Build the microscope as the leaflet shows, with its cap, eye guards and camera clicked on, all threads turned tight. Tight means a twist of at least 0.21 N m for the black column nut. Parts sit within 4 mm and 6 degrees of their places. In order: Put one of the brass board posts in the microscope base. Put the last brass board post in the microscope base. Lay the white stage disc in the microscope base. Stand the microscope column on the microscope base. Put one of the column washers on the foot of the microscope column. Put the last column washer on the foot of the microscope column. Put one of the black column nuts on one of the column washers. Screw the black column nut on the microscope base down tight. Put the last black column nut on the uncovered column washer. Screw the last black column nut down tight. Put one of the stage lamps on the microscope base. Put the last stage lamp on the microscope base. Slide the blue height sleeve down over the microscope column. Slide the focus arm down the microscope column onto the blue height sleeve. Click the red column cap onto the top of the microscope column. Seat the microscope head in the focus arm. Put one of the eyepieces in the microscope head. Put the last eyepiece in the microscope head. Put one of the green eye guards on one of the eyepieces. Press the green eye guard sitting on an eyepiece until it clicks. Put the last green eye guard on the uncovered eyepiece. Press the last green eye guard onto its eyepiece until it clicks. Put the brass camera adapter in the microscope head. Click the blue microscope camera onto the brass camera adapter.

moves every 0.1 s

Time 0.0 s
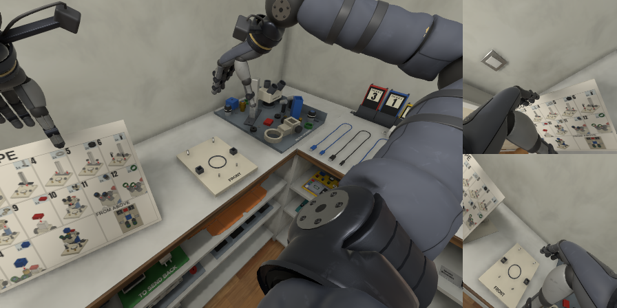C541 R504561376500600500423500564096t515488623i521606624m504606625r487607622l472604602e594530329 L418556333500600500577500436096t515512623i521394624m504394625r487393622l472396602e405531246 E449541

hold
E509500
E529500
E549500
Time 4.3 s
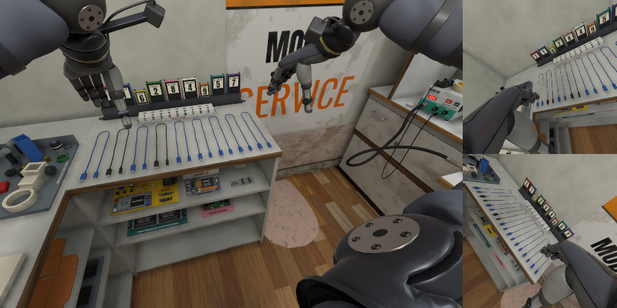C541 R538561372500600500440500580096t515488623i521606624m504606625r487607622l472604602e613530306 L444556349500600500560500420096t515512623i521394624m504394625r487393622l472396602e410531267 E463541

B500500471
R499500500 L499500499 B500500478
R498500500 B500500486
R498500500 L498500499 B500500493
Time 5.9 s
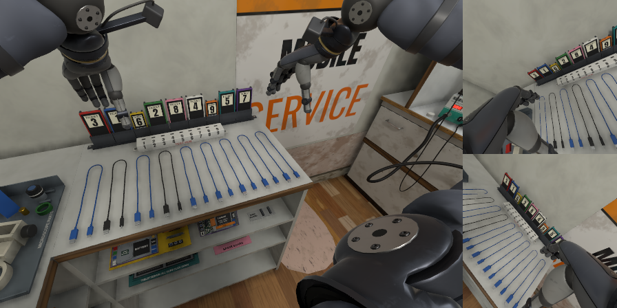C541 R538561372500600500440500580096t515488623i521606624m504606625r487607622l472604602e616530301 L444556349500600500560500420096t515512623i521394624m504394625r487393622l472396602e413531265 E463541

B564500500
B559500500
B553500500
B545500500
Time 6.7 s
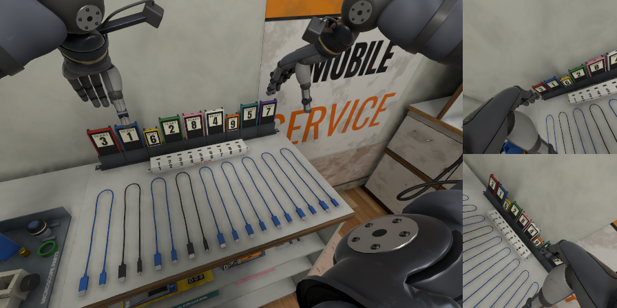C541 R538561372500600500440500580096t515488623i521606624m504606625r487607622l472604602e614530304 L444556349500600500560500420096t515512623i521394624m504394625r487393622l472396602e411531267 E463541

B500500505
B499500512
L500499499 B500500520
R497500501 B500500528
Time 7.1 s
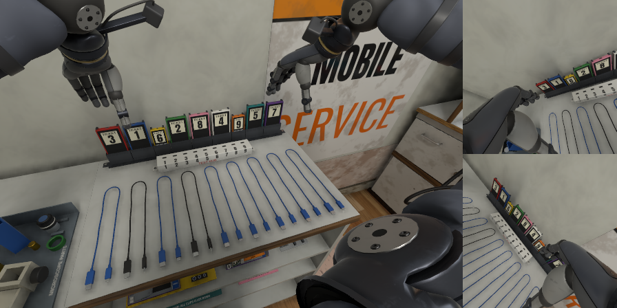C541 R537561372500600500440500580096t515488623i521606624m504606625r487607622l472604602e614530304 L444556349500600500560500420096t515512623i521394624m504394625r487393622l472396602e411531269 E463541

L497501501 B500500535
B500500541
L499499498 B500500547
B500500553
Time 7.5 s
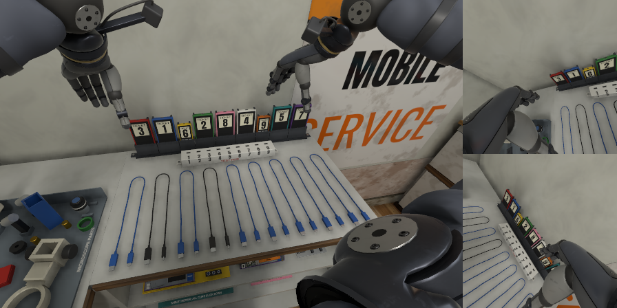C541 R537561372500600500440500580096t515488623i521606624m504606625r487607622l472604602e615530303 L444556349500600500560500420096t515512623i521394624m504394625r487393622l472396602e411531270 E463541

R499500500 B500500559
R498500500 B500500565
B500500570
B500500574
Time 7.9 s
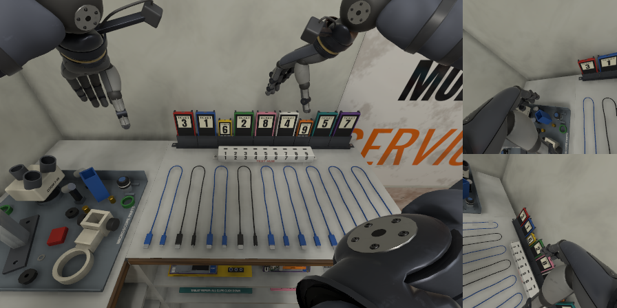C541 R537561372500600500440500580096t515488623i521606624m504606625r487607622l472604602e616530302 L444556349500600500560500420096t515512623i521394624m504394625r487393622l472396602e412531270 E463541

B500500577
L499500499 B500500580
R499500500 B500500582
B500500584
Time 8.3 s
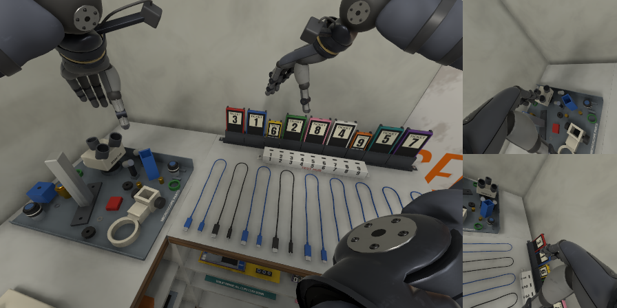C541 R537561372500600500440500580096t515488623i521606624m504606625r487607622l472604602e616530302 L443556349500600500560500420096t515512623i521394624m504394625r487393622l472396602e412531270 E463541

B500500586
B500500587
B500500586
B500500585
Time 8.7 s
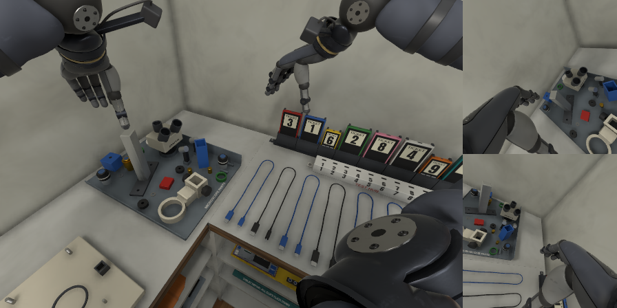C541 R537561372500600500440500580096t515488623i521606624m504606625r487607622l472604602e616530302 L443556349500600500560500420096t515512623i521394624m504394625r487393622l472396602e412531271 E463541

B500500583
B500500581
B500500578
B500500575
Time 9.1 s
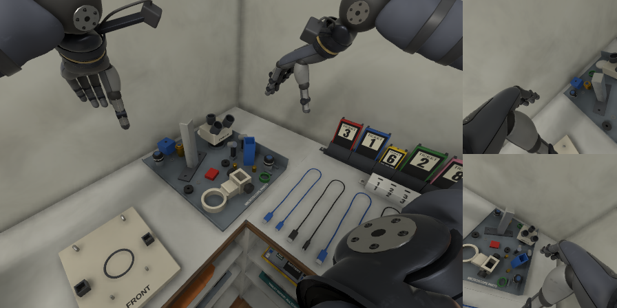C541 R537561372500600500440500580096t515488623i521606624m504606625r487607622l472604602e616530302 L443556349500600500560500420096t515512623i521394624m504394625r487393622l472396602e412531270 E463541

B500500571
B500500566
B500500560
R501499499 L501499500 B500500555
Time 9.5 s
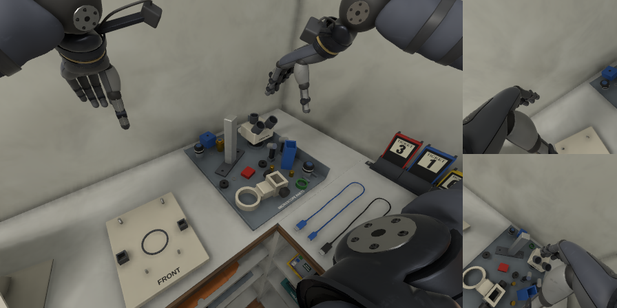C541 R537561372500600500440500580096t515488623i521606624m504606625r487607622l472604602e615530303 L443556349500600500560500420096t515512623i521394624m504394625r487393622l472396602e411531269 E463541

B500500549
R501500500 B500500543
R501500500 L501500500 B500500535
B500500528
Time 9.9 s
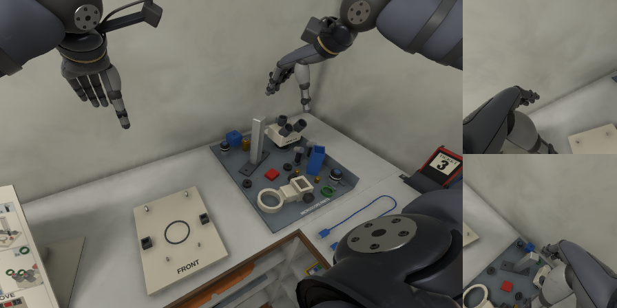C541 R537561372500600500440500580096t515488623i521606624m504606625r487607622l472604602e615530304 L444556349500600500560500420096t515512623i521394624m504394625r487393622l472396602e411531269 E463541

B500500521
L501500500 B500500514
R502500499 L501500500 B500500507
hold
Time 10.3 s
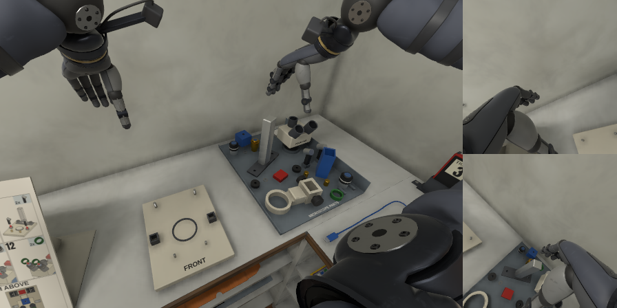C541 R538561372500600500440500580096t515488623i521606624m504606625r487607622l472604602e614530305 L444556349500600500560500420096t515512623i521394624m504394625r487393622l472396602e411531268 E463541

R501500500
hold
L500500500
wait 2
E498504
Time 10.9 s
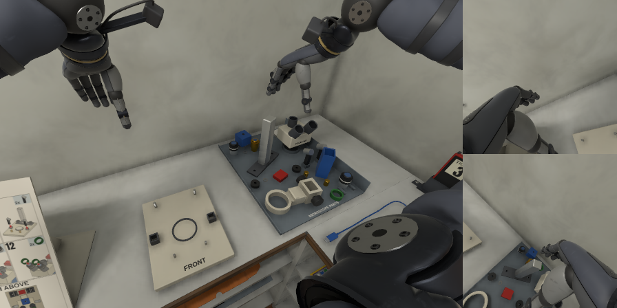C541 R538561372500600500440500580096t515488623i521606624m504606625r487607622l472604602e614530305 L444556349500600500560500420096t515512623i521394624m504394625r487393622l472396602e411531268 E463541

E494519
E489536
E487541
hold
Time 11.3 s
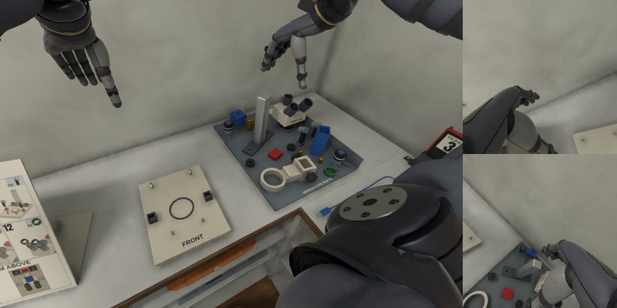C548 R533559374500600500437500578096t515488623i521606624m504606625r487607622l472604602e611528309 L440554348500600500563500422096t515512623i521394624m504394625r487393622l472396602e410529266 E461547

hold
hold
hold
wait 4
Rr500497501
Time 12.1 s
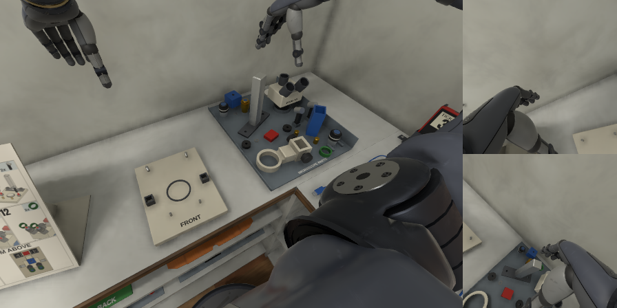C551 R530558375500600500436500577096t515488623i521606624m504606625r487607622l472604602e610528312 L438553348500600500564500423096t515512623i521394624m504394625r487393622l472396602e409528265 E460550

Ri501500500m501500500r500476499l501488505
Ri502500500m502500500r501442481l505457504
Ri502500500r502441455l507438480
Rr503465451l505452456
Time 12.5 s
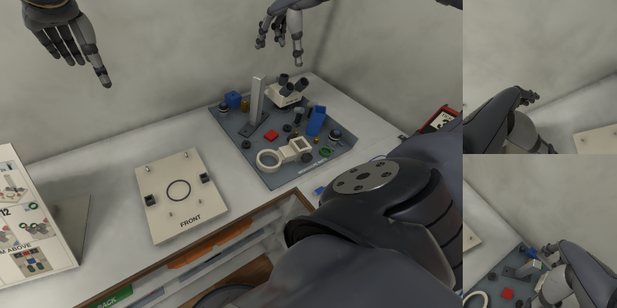C551 R530558375500600500436500577096t515488623i523605624m505606625r488560612l475573609e610528312 L438553348500600500564500423096t515512623i521394624m504394625r487393622l472396602e409528265 E460550

Rl502481460
Rl501499477
Rr500500494l501500494
R501496500t500505501i500491501m500494500l500500496 L497500497
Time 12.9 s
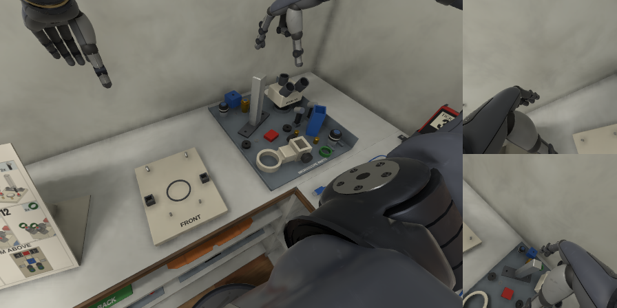C551 R530558375500600500436500577096t515488623i523606624m506606625r490540569l479539562e610528312 L438553348500600500564500423096t515512623i521394624m504394625r487393622l472396602e409528265 E460550

R504484500t500512501i500485501m500488500 L489500490
R507470499t500512501i501487500m500488500 L481500482
R510458498t500513500i501489500m500488500 L473499475
R512450498t500512500i500488500m500488500 L469499471
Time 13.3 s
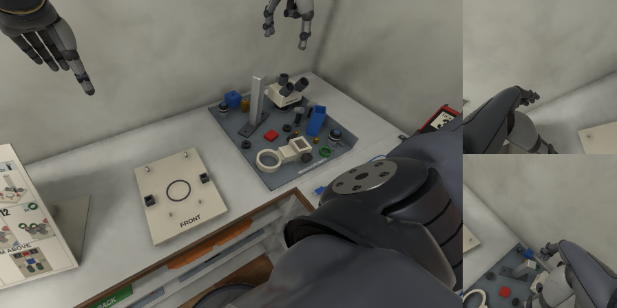C551 R533547375500600500436500577074t515502624i524589625m506592625r490540566l478539560e609525311 L431553341500600500564500423096t515512623i521394624m504394625r487393622l472396602e401529259 E460550

R514447499t500513500i500487500m500488500e492476493 L469500470
R514451502t500512500i500488500m501488500 L469501471
R513462507t500511500i500488500m501488500 L469500472e476503469
R512478515t500510500i500495500m500488500 L469500472e478502468
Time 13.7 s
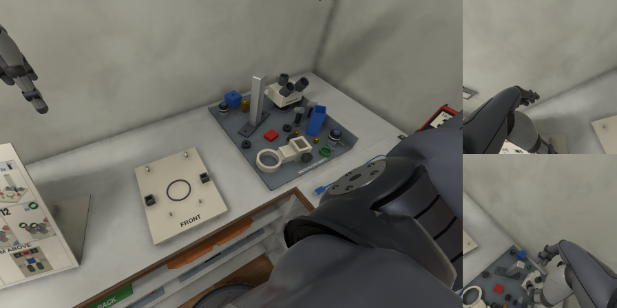C551 R538528375500600500436500577046t515515624i524574625m506578625r490540566l478539560e605516309 L419553330500600500564500423096t515512623i521394624m504394625r487393622l472396602e390532246 E460550

R512498527501499499500t500508500i500496500m500495500 L470500472
R512515536502498498500t500503500m500496500 L470500472
R512526541503496497500i500499500m500499500 L469500472
R512529543504495496500t500507498i499495499m500494498r500500499l501500499 L469500472
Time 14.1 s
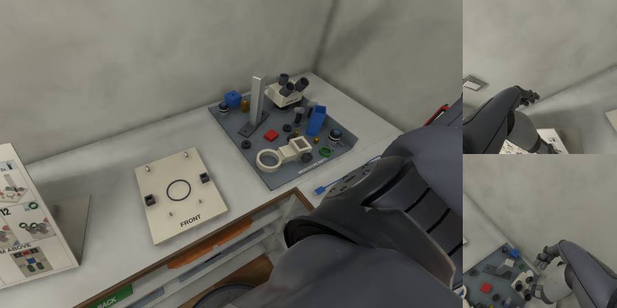C551 R544531390503600502433500575031t515523624i524569625m506569625r490540566l478539560e603517315 L404553317500600500564500423096t515512623i521394624m504394625r487393622l472396602e381534232 E460550

R511530543505495495500t500501500i500499500m500499500r500501500l501500500 L469500472
R510530543506494495500t501508498i500496499m500496499r500500499l500500499 L469500471
R510530543506494495500t500498501i500502501m500502501r500500501l500501500 L469499471e490506465
R511530543506494495500l500501500 L471500473e493503468
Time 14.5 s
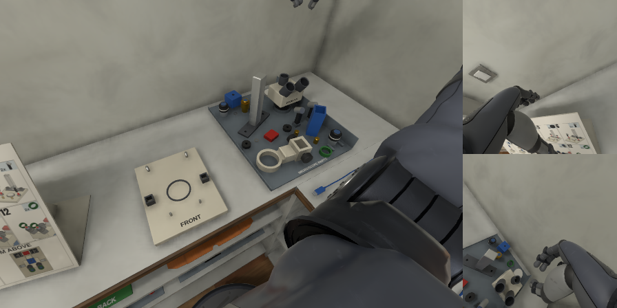C551 R549543408509599510427500569022t516529623i524566625m506566625r490540566l479539559e599521323 L391553305500600500564500423096t515512623i521394624m504394625r487393622l472396602e376538218 E460550

R512529543507493494500i500502500l500500501 L477500478
R512530542507493494500 L484500484
R511530540507493495500 L491500492
R511530533507493496500r500500499 L497500498
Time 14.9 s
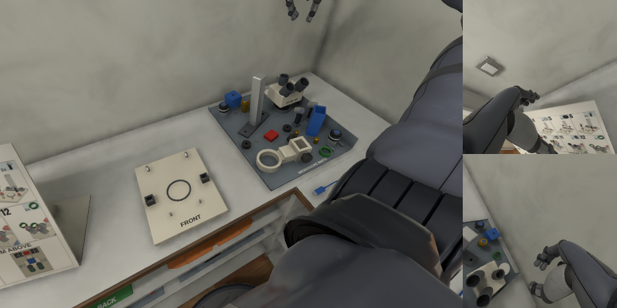C551 R554556427516597519421501561028t515525624i524568625m506568625r490540567l478539560e592524332 L383553298500600500564500423096t515512623i521394624m504394625r487393622l472396602e375540210 E460550

R511529516506494497500
R510528498505495497500
R508522483504496498500
R506518476504496498500e528552490
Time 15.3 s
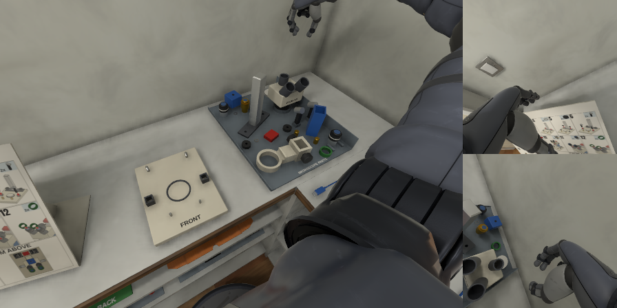C551 R559568428518594528416500554028t515525625i524568625m506568625r490540566l478539560e598534331 L383553298500600500564500423096t515512623i521394624m504394625r487393622l472396602e374539210 E460550

R502517475504496498500
R501518475504496498500e502595502
R502520472503496497500e490588500
R507522467503496496500
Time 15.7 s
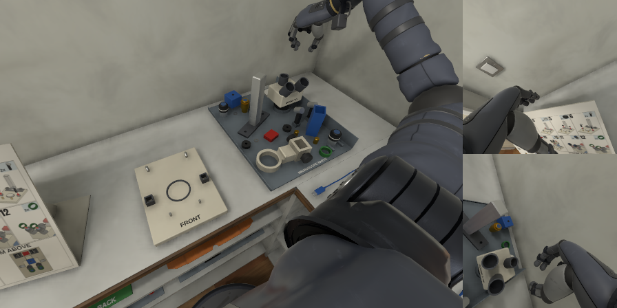C551 R560575417519592535413499549028t515525625i524568625m506568625r490540566l478539560e600570329 L383553298500600500564500423096t515512623i521394624m504394625r487393622l472396602e374539209 E460550

R509523461504495497500
R511527456504495497500
R512531454504496497500
R511531454504496497500
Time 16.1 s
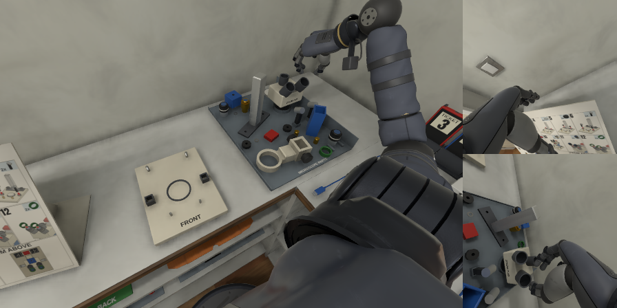C551 R563586401520588543410499543028t515525625i524568625m506568625r490540566l478539560e597596319 L383553298500600500564500423096t515512623i521394624m504394625r487393622l472396602e374539210 E460550

R511531453502497498500
R511530453
R511533456
R512536460
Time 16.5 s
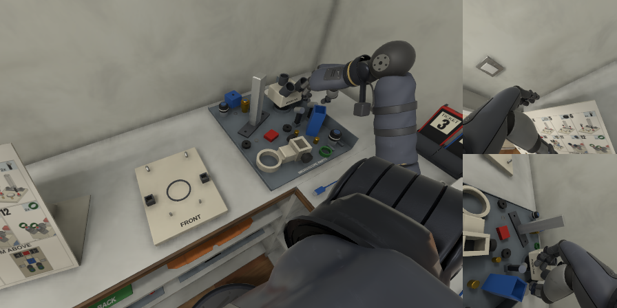C551 R567597384520586547409499540028t515525625i524568625m506568625r490540566l478539560e594613300 L383553298500600500564500423096t515512623i521394624m504394625r487393622l472396602e375539210 E460550

R514542471
R516546483
R515542492
R501500500500500500500
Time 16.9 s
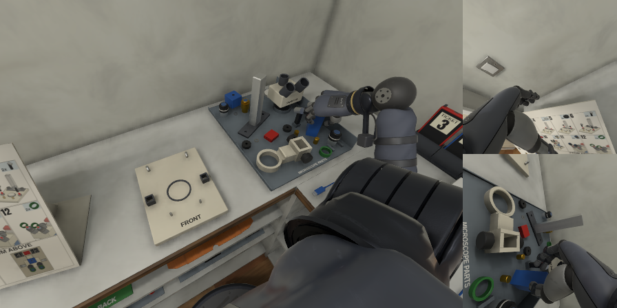C551 R571610375520586546408500540028t515525625i524568625m506568625r490540566l478539560e591619288 L384553298500600500564500423096t515512623i521394624m504394625r487393622l472396602e375540210 E460550

hold
R501500501
hold
hold
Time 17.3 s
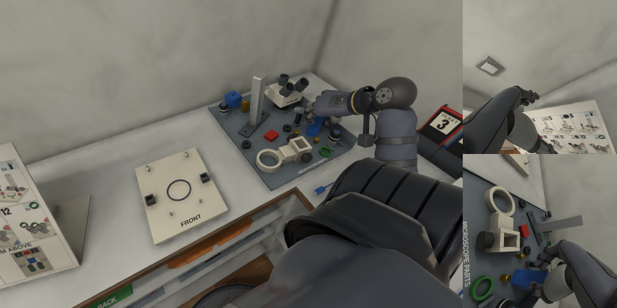C551 R572610375520586547409500540028t515525625i524568625m506568625r490540566l478539560e591619288 L384553298500600500564500423096t515512623i521394624m504394625r487393622l472396602e375540210 E460550

R501501501
Re506496497
Re510493495
Re511492495
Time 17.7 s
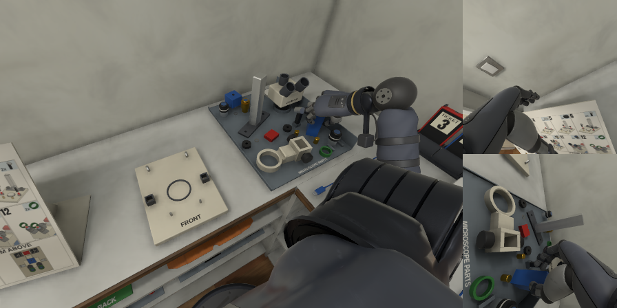C551 R572610375520586546409500540028t515525625i524568625m506568625r490540566l478539560e593618286 L383553298500600500564500423096t515512623i521394624m504394625r487393622l472396602e375539210 E460550

hold
hold
hold
hold
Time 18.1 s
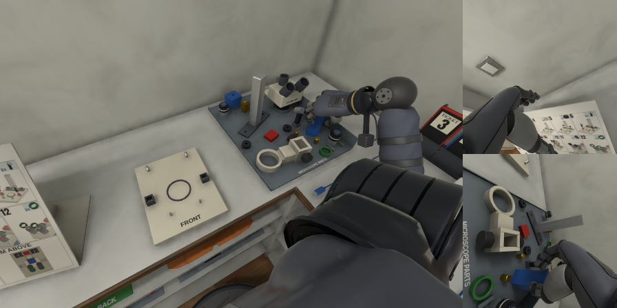C551 R572610375520586546409500540028t515525625i524568625m506568625r490540566l478539560e595617286 L384553298500600500564500423096t515512623i521394624m504394625r487393622l472396602e375539210 E460550

hold
R500496500e500496500 L500496500e500496500
R500489500e500490500 L500489500e500490500
R500482500e500482500 L500482500e500482500
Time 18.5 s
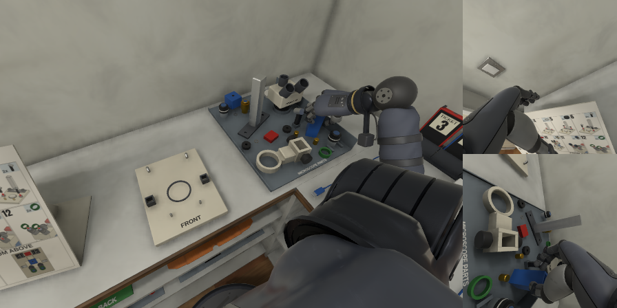C551 R572610375520586546409500540028t515525625i524568625m506568625r490540566l478539560e595617286 L384553298500600500564500423096t515512623i521394624m504394625r487393622l472396602e375539210 E460550

R500477500e501478501 L500476499e500478500
R500473500e502476503 L500473499e501476501
R500474499e501477502 L500475500e501477501
R500478500e500479500 L500479500e500478500
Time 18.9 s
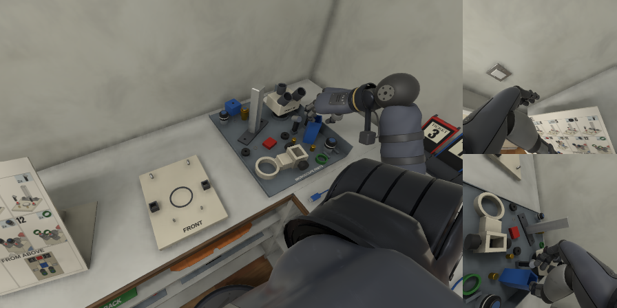C551 R571608375520586546409500540028t515525625i524568625m506568625r490540566l478539560e595616287 L383551298500600500564500423096t515512623i521394624m504394625r487393622l472396602e375539210 E460550

R500480500e500479499 L500480500e500479500
R500480500e500479499 L500479500e500479500
R500479500e500479499 L500479500e500479500
R500480500e499480499 L500480500e500480500
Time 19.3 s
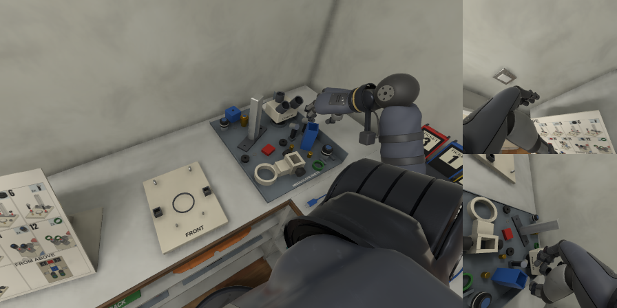C551 R571609375520586546409500540028t515525625i524568625m506568625r490540566l478539560e595616287 L383551298500600500564500423096t515512623i521394624m504394625r487393622l472396602e375539210 E460550

R500483500e498481498 L500483500e499481499
R500489500e498486496 L500489500e499486498
hold
hold
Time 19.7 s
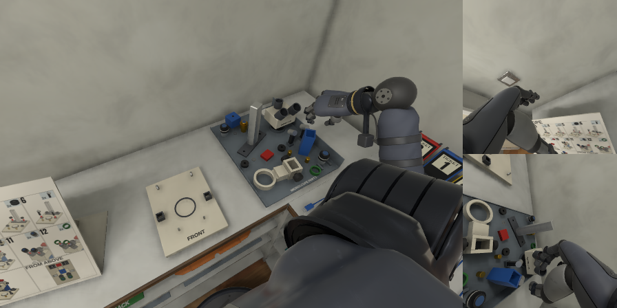C551 R571611375520586547409500540028t515525625i524568625m506568625r490540566l478539560e594617286 L383553298500600500564500423096t515512623i521394624m504394625r487393622l472396602e374540210 E460550

L500500500
hold
hold
R501510499
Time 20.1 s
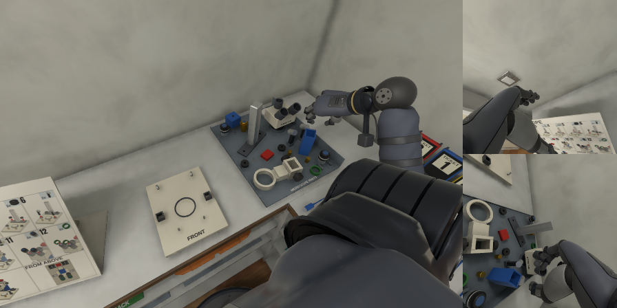C551 R572611375520586546409500540028t515525625i524568625m506568625r490540566l478539560e595617286 L383553298500600500564500423096t515512623i521394624m504394625r487393622l472396602e374539210 E460550

R503522498
R504534498
R505540498
R505544497
